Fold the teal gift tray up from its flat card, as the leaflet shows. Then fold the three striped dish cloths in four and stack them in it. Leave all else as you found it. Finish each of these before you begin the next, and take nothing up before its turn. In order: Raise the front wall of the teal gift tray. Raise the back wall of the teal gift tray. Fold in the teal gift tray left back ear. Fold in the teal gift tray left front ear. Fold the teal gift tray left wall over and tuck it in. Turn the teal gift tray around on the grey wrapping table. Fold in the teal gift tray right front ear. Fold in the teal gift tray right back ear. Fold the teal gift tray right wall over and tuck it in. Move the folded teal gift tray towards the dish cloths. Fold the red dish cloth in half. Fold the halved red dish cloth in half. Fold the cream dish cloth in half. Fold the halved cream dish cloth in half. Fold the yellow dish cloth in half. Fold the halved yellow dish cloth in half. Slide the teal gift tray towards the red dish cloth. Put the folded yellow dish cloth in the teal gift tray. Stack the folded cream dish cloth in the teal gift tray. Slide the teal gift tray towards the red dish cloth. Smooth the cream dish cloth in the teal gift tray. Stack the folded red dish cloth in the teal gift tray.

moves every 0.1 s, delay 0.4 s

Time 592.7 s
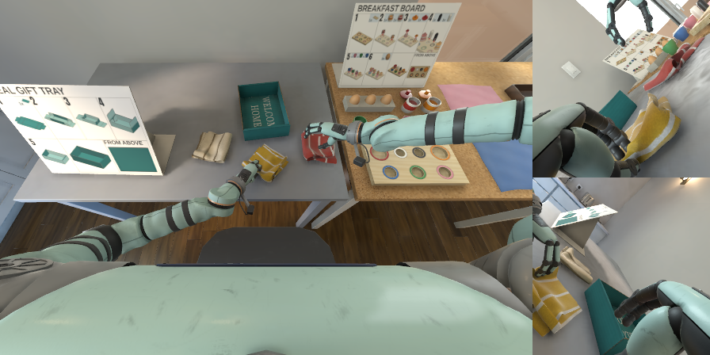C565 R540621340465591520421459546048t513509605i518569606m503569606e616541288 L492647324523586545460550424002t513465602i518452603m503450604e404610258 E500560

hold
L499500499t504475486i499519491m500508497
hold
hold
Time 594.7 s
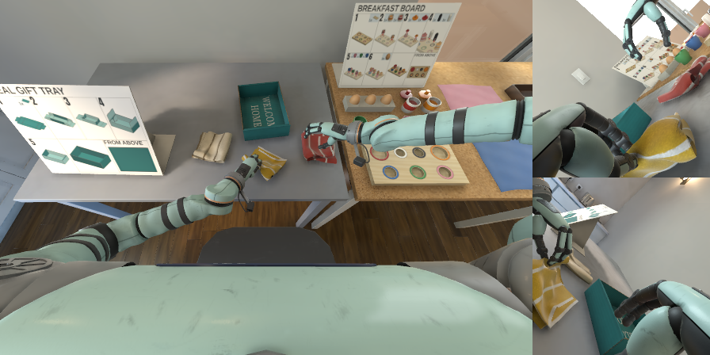C565 R540621340465591520421459546048t513509605i518569606m503569606e616541288 L493636325526583549462555426000t514465603i519453605m503454604e403609259 E500560

Lt503473485
L500498500
hold
hold
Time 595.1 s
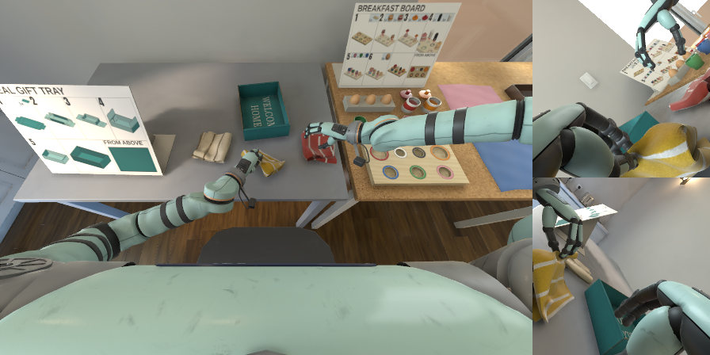C565 R540621340465591520421459546048t513509605i518569606m503569606e616541288 L493630327526581552464558427000t514465603i519453605m504454604e404610259 E500560

L503487505501498499500e505499508
L507476511502496499500i497521490
L509473514502496499500
L509473514503496499500
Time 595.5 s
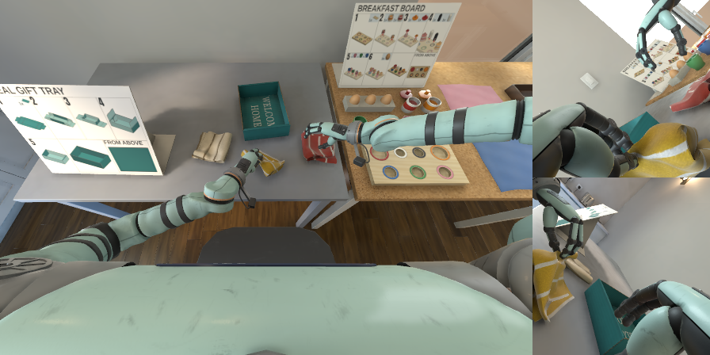C565 R540621340465591520421459546048t513509605i518569606m503569606e616541288 L493630327526581553464558427000t514464603i519452605m504454604e404610259 E500560

L507476511503493500500i498521489
L505478508502491500500t503472484e522507507
L504480506502491499500
L505480507502491499500
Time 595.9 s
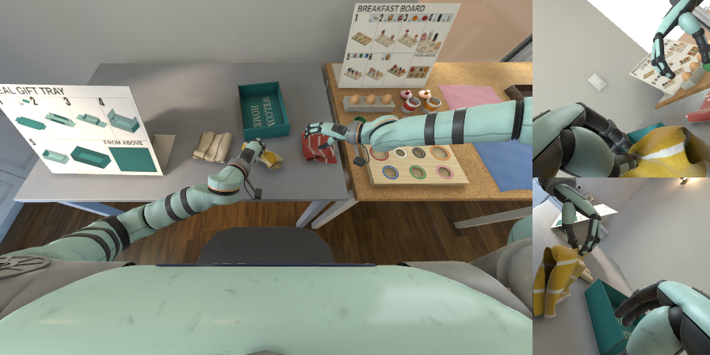C565 R540621340465591520421459546048t513509605i518569606m503569606e616541288 L496621332524579556469561427000t514465603i518453605m504454604e408610264 E500560

L505480508502491500500m500509495
L504480507501491500500
L503481507501490500500
L503482507501490500500e528501506
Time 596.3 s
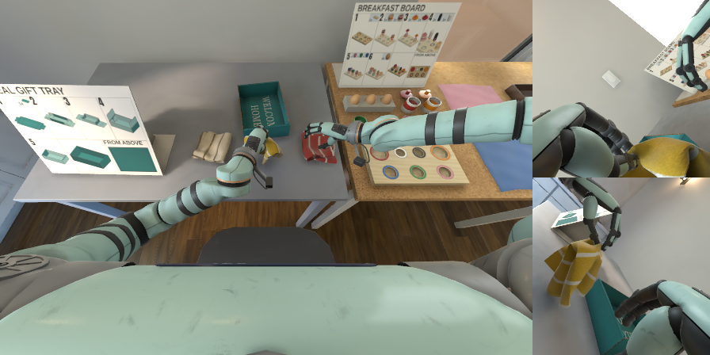C565 R540621340465591520421459546048t513509605i518569606m503569606e616541288 L499612337517578561479563425000t514465603i518453605m504454604e417613266 E500560

L502481508501489500500e528499507
L502481508501489500500
L502482508500489500500
L502483507500490500500
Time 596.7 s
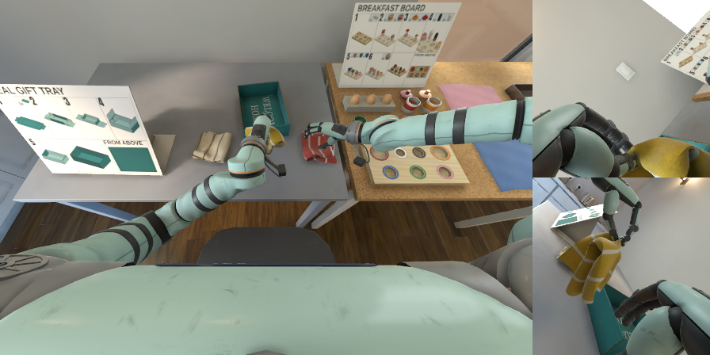C565 R540621340465591520421459546048t513509605i518569606m503569606e616541288 L500603341507577564491564424000t513465603i518453605m503454604e433615268 E500560

L501489504501494500500
hold
L498498499
hold
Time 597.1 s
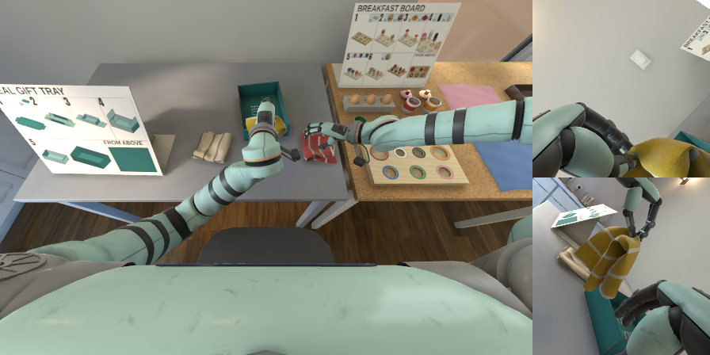C565 R540621340465591520421459546048t513509605i518569606m503569606e616541288 L501595345497577564503564423000t513464603i518453605m503454604e446615271 E500560

hold
hold
hold
hold
